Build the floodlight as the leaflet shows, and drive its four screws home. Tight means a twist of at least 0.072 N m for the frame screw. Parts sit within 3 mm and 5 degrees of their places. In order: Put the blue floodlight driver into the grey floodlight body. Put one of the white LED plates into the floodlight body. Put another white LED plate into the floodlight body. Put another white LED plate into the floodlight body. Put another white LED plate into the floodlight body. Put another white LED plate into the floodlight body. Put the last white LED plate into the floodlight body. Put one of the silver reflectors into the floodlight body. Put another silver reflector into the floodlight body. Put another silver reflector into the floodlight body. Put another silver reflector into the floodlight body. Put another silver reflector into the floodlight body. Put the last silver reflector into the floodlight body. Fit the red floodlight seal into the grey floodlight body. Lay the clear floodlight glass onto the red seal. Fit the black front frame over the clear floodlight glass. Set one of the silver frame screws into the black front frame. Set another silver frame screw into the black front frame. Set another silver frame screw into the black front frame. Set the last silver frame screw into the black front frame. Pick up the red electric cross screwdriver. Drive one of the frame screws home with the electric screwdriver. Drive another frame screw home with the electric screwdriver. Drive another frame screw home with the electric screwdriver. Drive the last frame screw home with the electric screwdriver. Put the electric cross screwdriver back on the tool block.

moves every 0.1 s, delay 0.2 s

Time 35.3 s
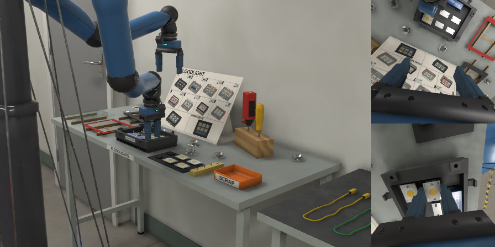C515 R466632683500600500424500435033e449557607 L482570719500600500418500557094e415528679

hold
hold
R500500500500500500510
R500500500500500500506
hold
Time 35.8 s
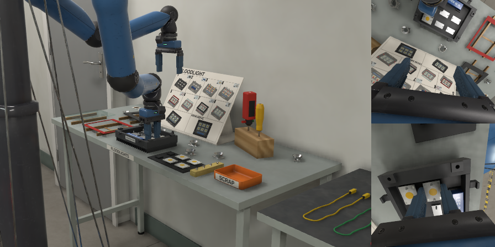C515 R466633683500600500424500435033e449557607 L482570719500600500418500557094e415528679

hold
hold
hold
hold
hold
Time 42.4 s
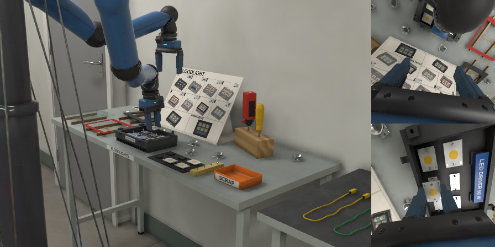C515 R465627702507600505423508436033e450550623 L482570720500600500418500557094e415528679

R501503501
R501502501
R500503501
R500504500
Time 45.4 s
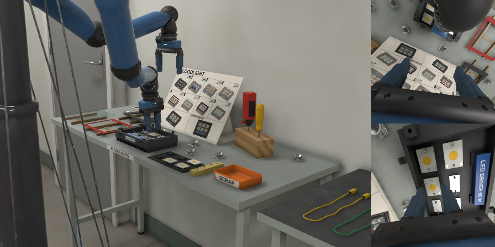C515 R466626702507600505424509436037e450551622 L482570719500600500418500557094e415528679

R512493460
R515498447499500502509
R516500441498500502500
R517500441498500501500
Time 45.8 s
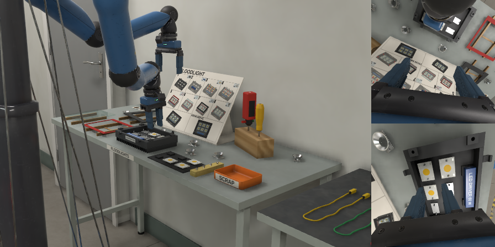C515 R470622686505600504424507436037e449557606 L482570720500600500418500557094e415528679

R517501442498500501500
R516502441498500502500
R516505442498500502500
R516508443
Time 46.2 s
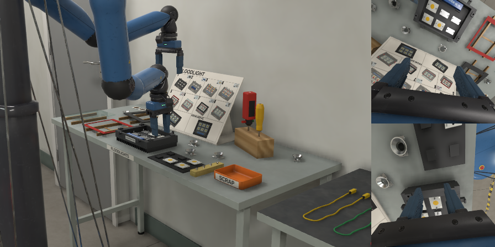C515 R477622664503600502424504436046e445561585 L482570719500600500418500557094e415528679

R515509448498500501500
R512509457
R508509472
R504510486499500500500
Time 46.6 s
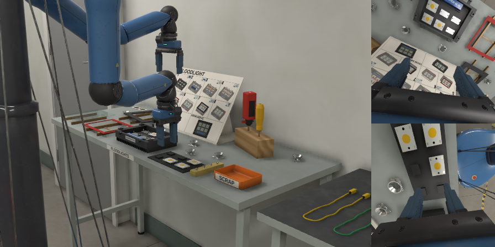C515 R484625640500600501423501436046e438560573 L482570719500600500418500557094e415528679

R502507495
hold
hold
hold
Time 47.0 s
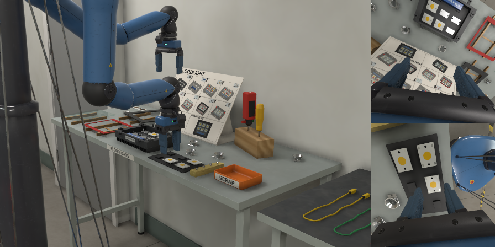C515 R485629634500600500424500436046e437560572 L482570719500600500418500557094e415528679

R499509500
R499517500
R500516500
R500512500
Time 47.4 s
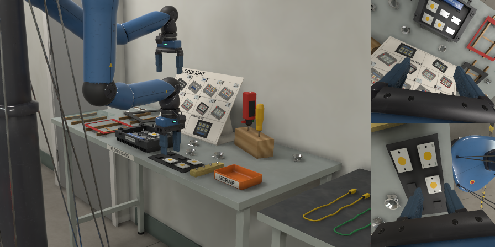C515 R485632634500600500423500436046e437560572 L482570719500600500418500557094e415528679

R500509500
R500506500
hold
R500500500
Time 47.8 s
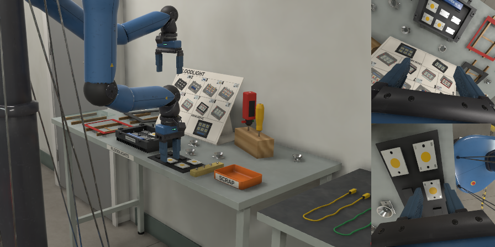C515 R485637635500600500423500436046e438560573 L482570719500600500418500557094e415528679

R500500500500500500478
hold
hold
hold
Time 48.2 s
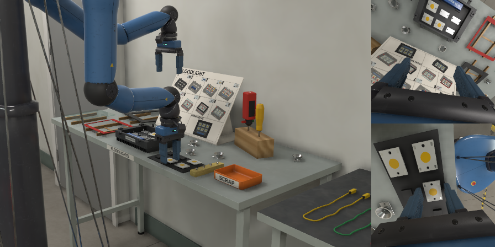C515 R485637634500600500423500436039e438560573 L482570719500600500418500557094e415528679

hold
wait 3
R499484502
R496470508
R487471525
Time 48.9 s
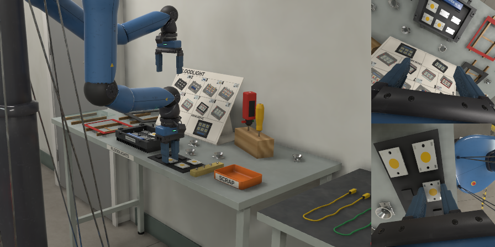C515 R485636634500600500423500436033e437560572 L482570719500600500418500557094e415528679

R479479543
R476486552
R475491553
R475494554
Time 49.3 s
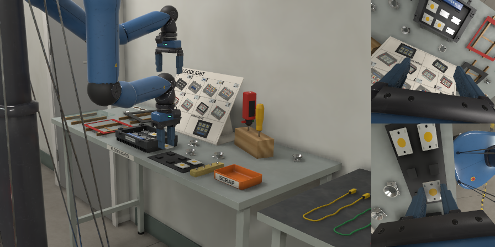C515 R479625648501600500424501436033e443561579 L481570719500600500418500557094e415528679

R474497554
R474499554
R474500553
R476499549
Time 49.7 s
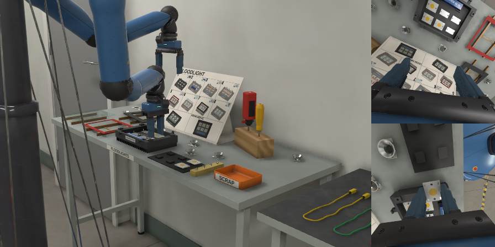C515 R466623675501600499423500436033e447559598 L482570719500600500418500557094e415528679

R480500542
R486503530
R492505517
R497505506
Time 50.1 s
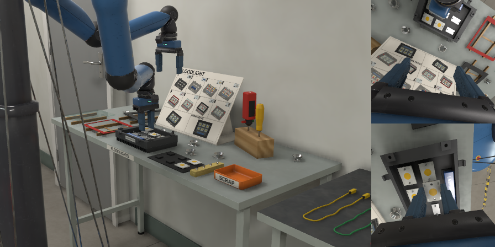C515 R457624693501600499424500436033e447554615 L482570720500600500418500557094e415528679

R499503501
R500502499
hold
hold
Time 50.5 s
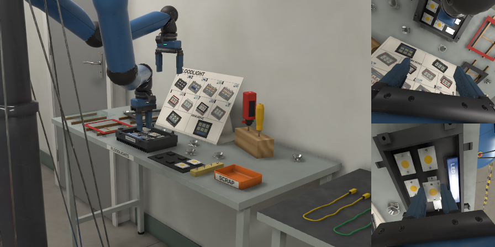C515 R456625695500600500423500436033e447553617 L482570719500600500418500557094e415528679

hold
R500507499
R500514499
R500513500
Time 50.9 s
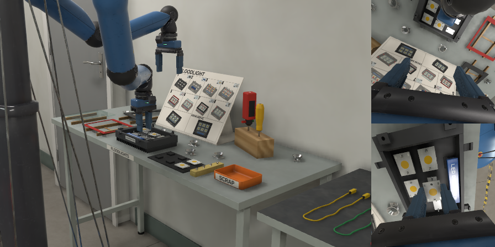C515 R456627695500600499423500436033e447553617 L482570720500600500418500557094e415528679

R500509500
R499507500
R499506500
R500504500
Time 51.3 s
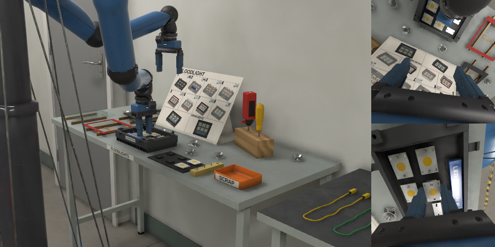C515 R456631695500600500423500436033e448553618 L482570719500600500418500557094e415528679

hold
hold
R500499500500500500510
R500499500500500500506
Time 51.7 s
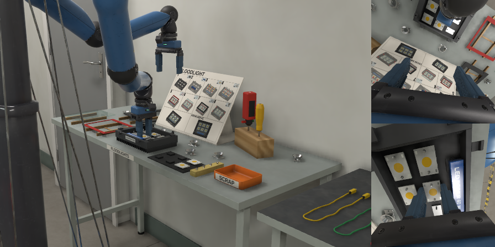C515 R456633695500600500423500436033e448552618 L482570719500600500418500557094e415528679

hold
hold
hold
hold
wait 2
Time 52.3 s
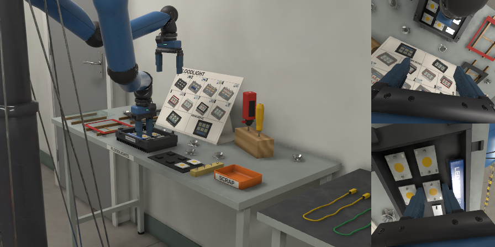C515 R456633695500600500423500436039e448552618 L482570719500600500418500557094e415528679

R500490500
R501481498
R506479491
R514481481
R524485468
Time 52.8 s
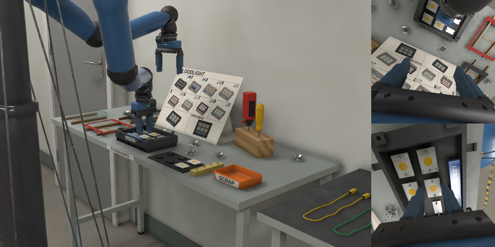C515 R458626693500600500424500436039e448554615 L482570720500600500418500557094e415528679

R532489458500500500507
R536492453
R537494452
R537497453
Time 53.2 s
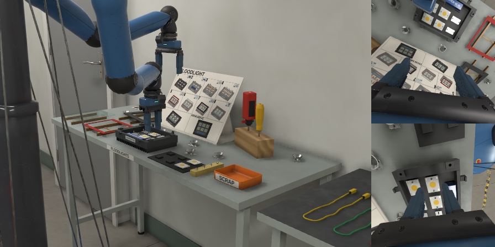C515 R473620674500600500424500435040e449559599 L482570719500600500418500557094e415528679

R536500453
R536502453
R537505453
R537509453
